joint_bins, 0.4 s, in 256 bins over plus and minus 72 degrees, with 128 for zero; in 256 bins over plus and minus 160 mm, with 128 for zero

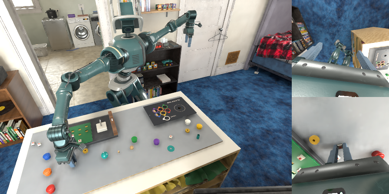R joints 81 95 -101 50 -76 75 -83, 228 -767 886, 1 0 -100, 58 -82 1, 17. L joints 129 69 -96 105 113 -114 71, 370 347 1172, 0 0 -100, 50 -86 0, 110. Torso joints 393. Base. Camera 761 -941 1573, -43 69 -58, 85 52 -2

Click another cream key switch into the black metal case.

128 128 129 128 127 129 128 1 128 128 128 128 128 128 128 255 128 128 128 128
